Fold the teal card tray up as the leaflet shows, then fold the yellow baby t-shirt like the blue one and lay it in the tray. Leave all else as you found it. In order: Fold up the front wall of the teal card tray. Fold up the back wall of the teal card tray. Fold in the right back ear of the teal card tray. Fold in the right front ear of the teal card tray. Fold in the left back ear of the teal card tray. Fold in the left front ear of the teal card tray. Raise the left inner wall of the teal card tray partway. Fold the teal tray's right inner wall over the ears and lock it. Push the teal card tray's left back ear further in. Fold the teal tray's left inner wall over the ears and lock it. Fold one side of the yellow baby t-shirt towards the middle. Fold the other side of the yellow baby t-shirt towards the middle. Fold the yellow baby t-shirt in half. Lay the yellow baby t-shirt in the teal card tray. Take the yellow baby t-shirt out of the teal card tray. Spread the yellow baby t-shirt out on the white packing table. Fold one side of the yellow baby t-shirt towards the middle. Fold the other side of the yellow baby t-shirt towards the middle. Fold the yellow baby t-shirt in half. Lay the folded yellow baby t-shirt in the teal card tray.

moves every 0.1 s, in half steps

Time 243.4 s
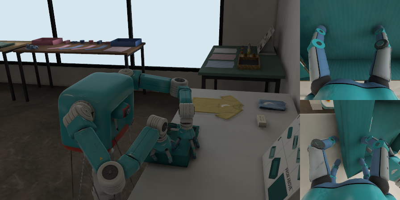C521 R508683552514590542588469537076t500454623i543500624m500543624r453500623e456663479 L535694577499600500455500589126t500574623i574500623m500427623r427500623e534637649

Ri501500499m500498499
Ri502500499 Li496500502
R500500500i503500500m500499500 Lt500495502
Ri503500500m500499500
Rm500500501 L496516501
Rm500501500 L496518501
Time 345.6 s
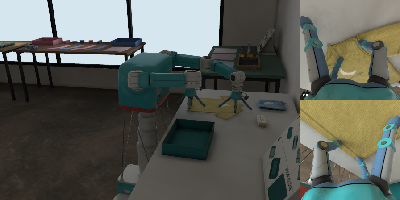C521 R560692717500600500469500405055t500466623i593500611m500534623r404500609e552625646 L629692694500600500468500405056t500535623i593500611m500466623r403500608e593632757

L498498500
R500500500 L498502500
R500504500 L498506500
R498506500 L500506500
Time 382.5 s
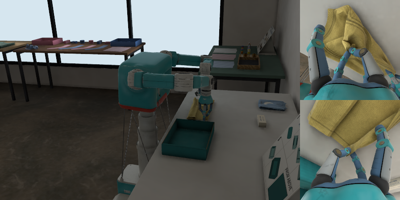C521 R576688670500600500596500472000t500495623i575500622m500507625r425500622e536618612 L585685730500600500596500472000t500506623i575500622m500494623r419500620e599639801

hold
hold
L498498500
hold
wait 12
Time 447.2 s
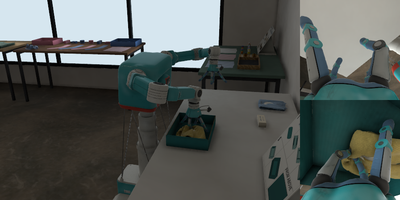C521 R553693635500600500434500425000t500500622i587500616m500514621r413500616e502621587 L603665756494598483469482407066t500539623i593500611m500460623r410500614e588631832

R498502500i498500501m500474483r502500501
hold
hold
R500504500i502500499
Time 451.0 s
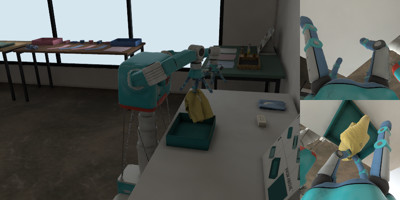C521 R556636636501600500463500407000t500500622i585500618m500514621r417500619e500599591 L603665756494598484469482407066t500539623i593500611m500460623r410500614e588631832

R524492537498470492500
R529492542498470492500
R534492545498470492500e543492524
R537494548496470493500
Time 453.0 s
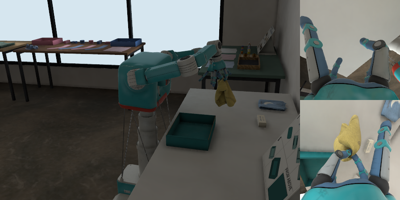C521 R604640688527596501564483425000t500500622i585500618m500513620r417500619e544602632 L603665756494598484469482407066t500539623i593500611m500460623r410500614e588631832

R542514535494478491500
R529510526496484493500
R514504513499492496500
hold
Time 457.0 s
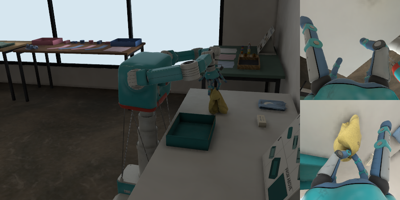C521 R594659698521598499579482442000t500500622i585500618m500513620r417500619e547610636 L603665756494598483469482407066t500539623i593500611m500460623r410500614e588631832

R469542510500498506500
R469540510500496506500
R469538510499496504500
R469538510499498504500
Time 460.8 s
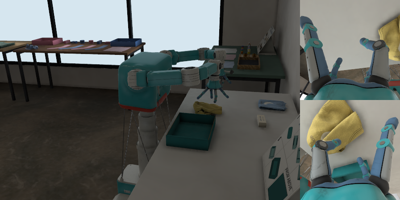C521 R592671689499600500503500400060t500463623i591500613m500536623r404500608e547616632 L612669744500600500529500404066t500539623i593500611m500460623r410500614e597628814

R538508480500530498500 L509516479500480498500
R541510482500530500500 L509520479500480498500
R539512482500530500500 L509520479500480500500
R532510486500526498500 L506516484500484500500
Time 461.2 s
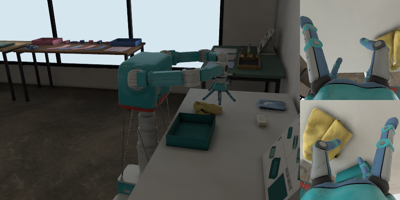C521 R601674685499600500480500402060t500463623i591500613m500536623r404500608e549618635 L614673740500600500543500410066t500539623i593500611m500460623r410500614e598630810

R522508490500518498500 L505512488500488500500
R509504496500508498500 L500506494
hold
R500496500
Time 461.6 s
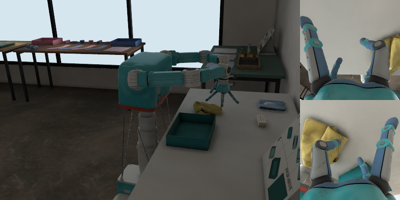C521 R604675683500600500472500404060t500463623i591500613m500536623r404500608e549619636 L615675738499600500548500412066t500539623i593500611m500460623r410500614e598632808

R498496500500500500500
hold
hold
R497496497t500508500i505500496m500492500 L494496491500506498500t500491500m500508500r494500494
R496496493t500512500m500488500 L487496483500514500500t500488500m500512500
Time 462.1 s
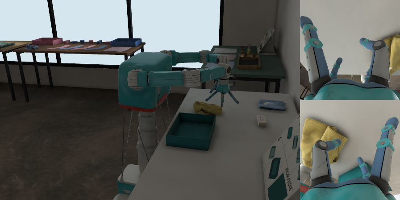C521 R604675683500600500472500404059t500464623i591500613m500536623r404500608e549619636 L615675738500600500548500412065t500539623i593500611m500461623r410500614e598632807

R495496487t500512500m500488500 L480498470500520500500t500487500m500512500
R492496484t500503499m500495499 L476498463500526500500t500494500m500511500
R491496482t500510496i499500501m500485494r502500502 L476498463500530500500t500495500m500505500
R491496482t500503499i500500499m500496499r501500500 L477500465500530500500t500497499m500503499
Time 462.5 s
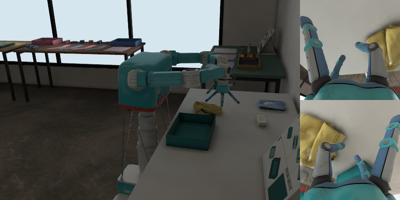C521 R603675680500600500472500404033t500476622i596500609m500523622r404500609e548619633 L611675730500600500530500404037t500525624i593500611m500475623r408500612e599632801

R492496484t500510497i499500501m500487495r502500502 L478502468500528500500t500489496i501500499m500512495r498500498
R491494482t500497502i501500499m500505503r499500499 L478502470500528500500t500499500i502500498m500502500r496500496
R489494482t500502500i501500499m500495499r499500499 L481502472498528500500
R491496482t500494503i503500497m500507504r497500497 L483504475498530500500i502500498m500496502
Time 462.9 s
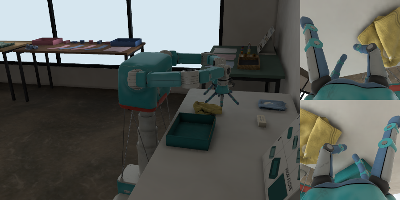C521 R601674676500600500472500404024t500480622i594500611m500518621r406500611e546619629 L606677723500600500508500400029t500521623i593500612m500479622r408500612e600633795

R491496482 L484506479500530500500
R491496482m500506502 L484506479500528500500i502500498
R491496482t500499500i502500498r498500498 L485508481500526500500i502500498
R491496482 L486516485500524500500i502500498
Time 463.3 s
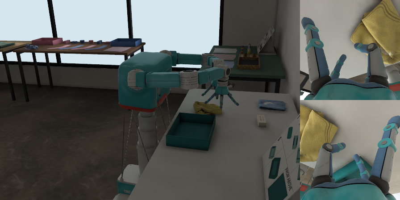C521 R600674672500600500472500404032t500477623i594500611m500522623r406500611e544618625 L604678719500600500490500401032t500523623i591500613m500477623r408500612e600634791

R491496482 L488536486500516498500
R491496482 L488554486
R492496485i502500498r498500498 L489554490i504500497
R495496489 L495538497
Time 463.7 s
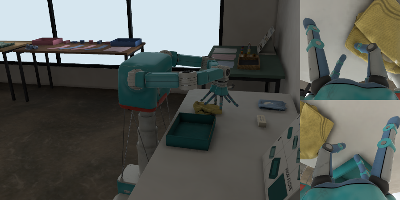C521 R599674668500600500472500404033t500477623i593500611m500523623r407500612e542618622 L601689716500600501480501402032t500523623i590500614m500477623r408500612e599639788

L498520500
Ri502500498r498500498 L498504500i503500497
Li503500497
Ri504500496r498500498 Li503500497
Rr498500498
L498500500
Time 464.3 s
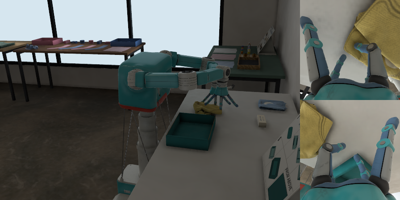C521 R598674667500600500472500404033t500477623i592500612m500523623r409500613e542618621 L601691716500600500480500402032t500523623i593500611m500477623r408500612e599640788

L498502500
Rr496500497 L498504500
L499506502
L499506502
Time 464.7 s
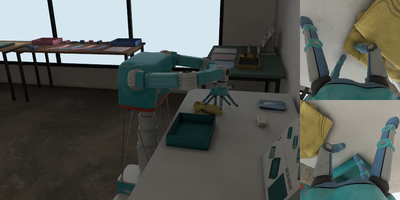C521 R598674667500600500472500404033t500477623i592500612m500523623r409500613e542618621 L601692716500600500480500402032t500523623i593500611m500477623r408500612e599641788

Rr497500497 L498504500
R498496500r497500497 L498504500
Rr497500497 Lt500501500
L499504502500500502500
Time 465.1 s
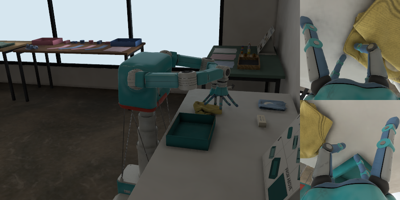C521 R598674667500600500472500404033t500477623i592500612m500523623r407500611e542618621 L601693716500600500480500402032t500522623i593500611m500477623r408500612e599642788

hold
Lt500502501
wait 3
Lt500497501m500505500
hold
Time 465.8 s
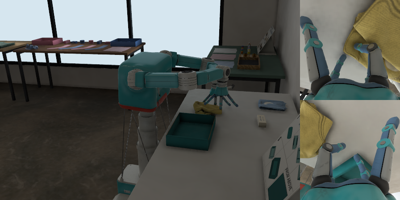C521 R598674667500600500472500404033t500477623i592500612m500523623r407500611e542618621 L601693716500600499480499402032t500522622i593500611m500477623r408500612e599642789

Lt500496501
Lt500496500m500505500
Lt500496500m500505500
Lt500496500m500505500
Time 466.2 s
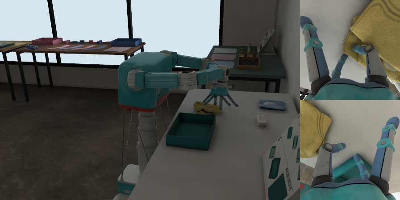C521 R598674667500600500472500404033t500477623i592500612m500523623r407500611e542618621 L601693716500600499480499402020t500517623i593500611m500483623r408500612e599642788

L499504502t500497501m500505500
Lt500497501m500505500
Lt500497501m500505500
Lt500497501m500506500
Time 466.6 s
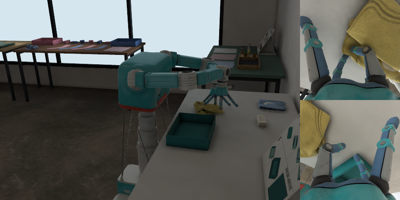C521 R598674667500600500472500404033t500477623i592500612m500523623r407500611e542618621 L601693716500600499480499402009t500511622i594500611m500489624r408500612e599642788

Lt500497501m500506500
Lt500496501m500507499
Lt500502501m500509501
Lt500503500m500510500
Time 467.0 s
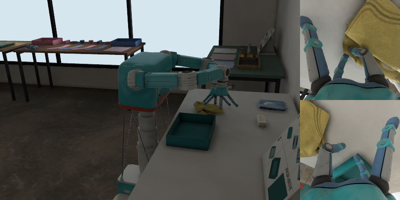C521 R598674667500600500472500404033t500477623i592500612m500523623r407500611e542618621 L601693716500600499480499402003t500508624i594500611m500491626r408500612e599642788

Lt500498499m500511498
Lt500487494i501500499m500518486r498500498
L500504500t500479488i499500501m500527475r501500500
Lt500475483i496500503m500533467r503500502
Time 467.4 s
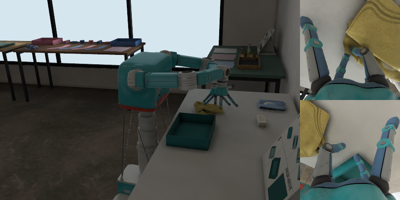C521 R598674667500600500472500404033t500477623i592500612m500523623r407500611e542618621 L601693716500600500480500402000t500507623i593500612m500494626r409500613e599642788

Li495500504m500534468r504500503
Lt500479485i495500504m500535469r503500502
Li494500504
L499504502i496500503
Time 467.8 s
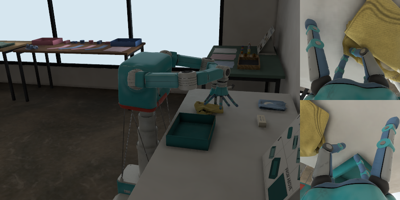C521 R598674667500600500472500404033t500477623i592500612m500523623r407500611e542618621 L601693716500600500480500402000t500506622i587500616m500493626r416500618e599642788

R498498500 Lr499500499
Li498500501
Li499500500
Lr497500498
Li497500501
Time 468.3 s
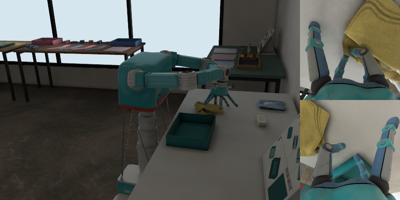C521 R598674667500600500472500404033t500477623i592500612m500523623r407500611e542618621 L601693716500600500480500402000t500506622i583500618m500493626r419500620e599642788

Li495500503
Li494500503
Li495500503
hold
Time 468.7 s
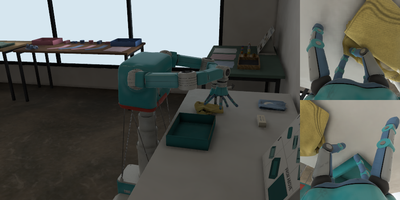C521 R598674667500600500472500404033t500477623i592500612m500523623r407500611e542618621 L601693716500600500480500402000t500506622i578500621m500493626r418500619e599642788

L498506500i498500501
Li499500500
hold
Li499500500
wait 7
R500498502 L499504502
R502500508 L499496504496500501500
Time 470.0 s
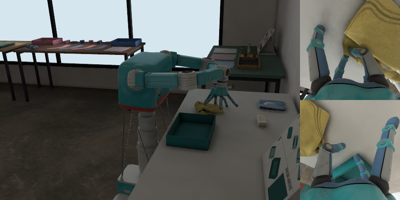C521 R598674667500600500472500404033t500477623i592500612m500523623r407500611e542618621 L601693716500600500480500402000t500506622i575500622m500493626r418500619e599642788

R502500518 L500486508490500502500
R505502530 L503474514482500502500
R507504535 L507466521476500504500
R507508537 L512474530473502507500
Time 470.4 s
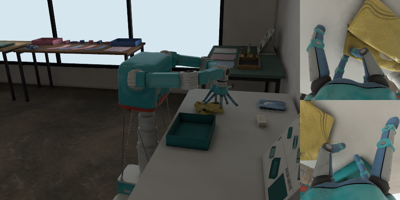C521 R600675674500600500472500404033t500477623i592500612m500523623r407500611e544619625 L602688719497599486480485403000t500506622i575500622m500493626r418500619e599641797

R508508539 L517484535471504507500
R506506540 L518490539475504506500
R506506540 L518492541477504506500m500535470
R508506539 L518494541479504505500
